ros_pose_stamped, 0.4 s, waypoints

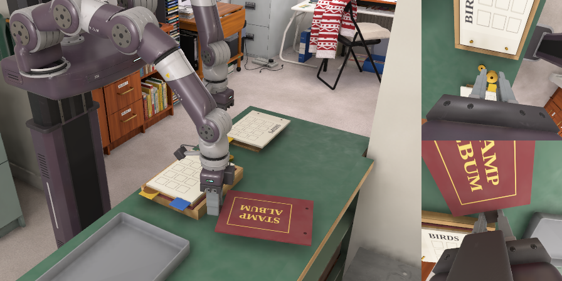R 571 -152 55, 0 1 -100, 35 -94 -1, 27. L 421 87 121, 1 0 -100, -100 0 -1, 24. Base. Camera 1049 -892 747, -48 72 -50, 84 55 -1
right_pose: {position: {x: 0.5714, y: -0.1517, z: 0.0548}, orientation: {x: -0.984, y: -0.177, z: -0.001, w: 0.004}}
right_gripper: {position: 0.0273}
left_pose: {position: {x: 0.4206, y: 0.0869, z: 0.1213}, orientation: {x: -0.709, y: 0.706, z: -0.004, w: 0.000}}
left_gripper: {position: 0.0241}
base: {forward: 0.0000, left: 0.0000, turn_left: 0.000}

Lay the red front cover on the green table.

right_pose: {position: {x: 0.5717, y: -0.1520, z: 0.0137}, orientation: {x: -0.985, y: -0.172, z: -0.005, w: 0.005}}
right_gripper: {position: 0.0002}
left_pose: {position: {x: 0.4204, y: 0.0868, z: 0.1214}, orientation: {x: -0.708, y: 0.706, z: -0.003, w: 0.000}}
left_gripper: {position: 0.0002}
base: {forward: 0.0001, left: -0.0001, turn_left: 0.000}
